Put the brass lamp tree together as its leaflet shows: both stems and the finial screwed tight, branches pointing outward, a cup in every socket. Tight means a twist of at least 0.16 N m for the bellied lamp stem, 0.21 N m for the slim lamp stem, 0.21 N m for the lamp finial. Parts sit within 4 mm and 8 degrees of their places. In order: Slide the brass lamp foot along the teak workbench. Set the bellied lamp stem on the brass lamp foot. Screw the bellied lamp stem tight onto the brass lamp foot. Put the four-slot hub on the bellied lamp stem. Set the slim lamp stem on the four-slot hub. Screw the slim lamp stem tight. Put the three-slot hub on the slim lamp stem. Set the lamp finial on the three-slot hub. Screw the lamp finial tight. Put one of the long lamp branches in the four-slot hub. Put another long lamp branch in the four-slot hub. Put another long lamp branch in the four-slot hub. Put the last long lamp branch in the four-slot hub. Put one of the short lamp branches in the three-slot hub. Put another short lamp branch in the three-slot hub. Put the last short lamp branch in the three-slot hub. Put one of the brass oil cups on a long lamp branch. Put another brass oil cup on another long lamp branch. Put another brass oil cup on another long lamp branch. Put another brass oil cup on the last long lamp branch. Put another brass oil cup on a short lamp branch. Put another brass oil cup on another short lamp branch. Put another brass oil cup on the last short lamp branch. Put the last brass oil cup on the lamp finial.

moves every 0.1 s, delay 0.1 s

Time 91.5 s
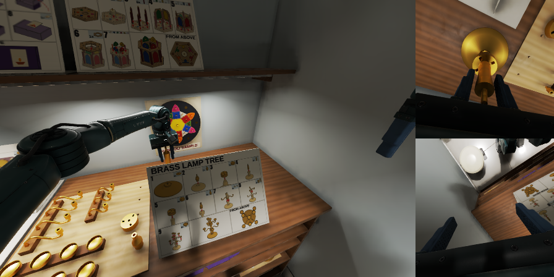C529 R602541304500600500400500503110e629519243 L455602377499600500414500448037e424542309 E501529

L501500500500442500500
L501499500499442500500
L500500500500442499500
L500500500500442499500
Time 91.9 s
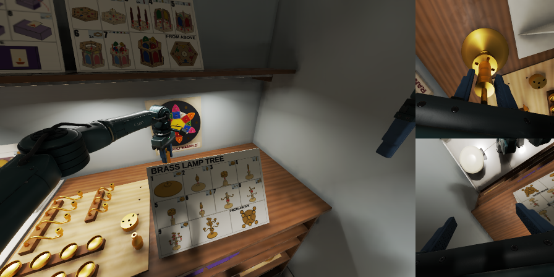C529 R602541304500600500400500503110e629519243 L455601377499600500481500402037e425542309 E501529

L500500500500442499500
L500500501500442500500
L500500501500442500500
L500500500500442499500
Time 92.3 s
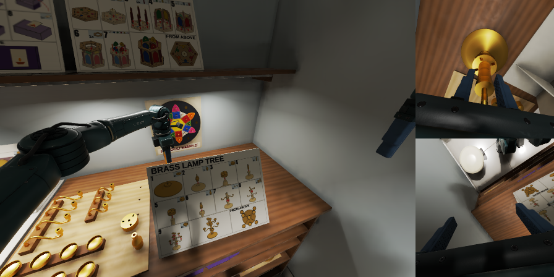C529 R602541304500600500400500503110e629519243 L455601377500600500561500420037e425542309 E501529

L500500500500442499500
L499500500499446500500
L500500500499466500500
L501500500500487500463
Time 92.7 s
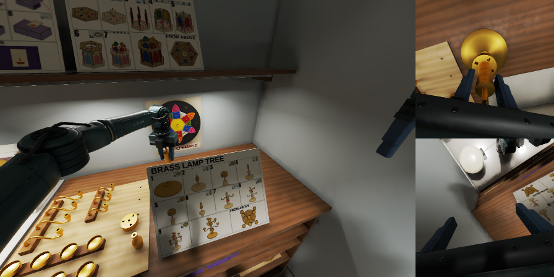C529 R602541304500600500400500503110e629519243 L455601378500600500599500490037e425541309 E501529

hold
L500500500500500500500
L500500500
L500500500500504500500
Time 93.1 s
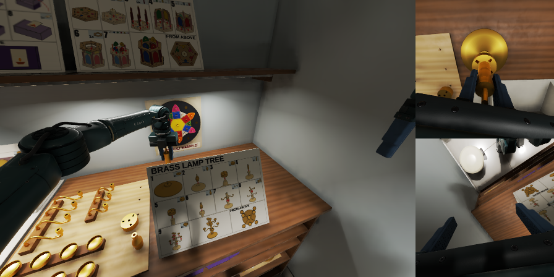C529 R602541304500600500400500503110e629519243 L455601378500600500600500502027e425541309 E501529

L500500500500521500500
L500500500500541500500
L500500500500551500500
L500500500500553500500
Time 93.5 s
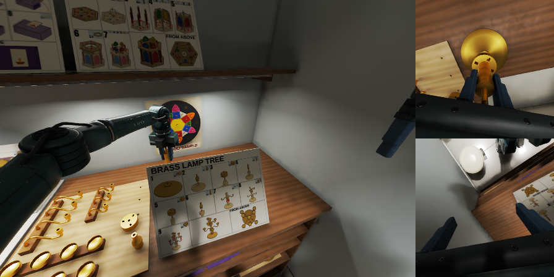C529 R602541304500600500400500503110e629519243 L455601377500600500596500472027e425542309 E501529

L500500500501554500500
L500500500501554501500
L499500500501553501500
L499500500501553501500e499497500
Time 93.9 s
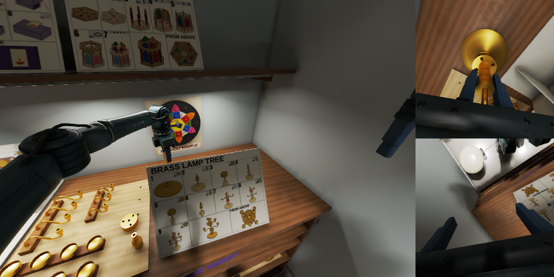C529 R602541304500600500400500503110e629519243 L455601377500600500549499413027e425542309 E501529

L499500500501554501500
L499500500501553501500
L499500500501544500500
L499500500501535500500
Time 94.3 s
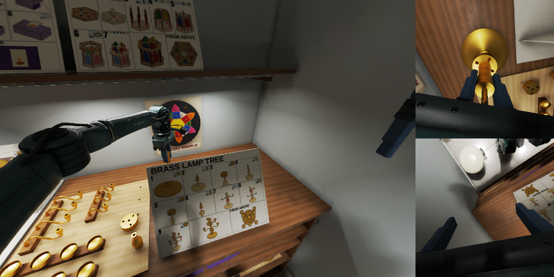C529 R602541304500600500400500503110e629519243 L455602377499600500475499403027e425542309 E501529

L500500500500531500500
L500500499500530500500
L500500499500530500500
L500500499500528501500
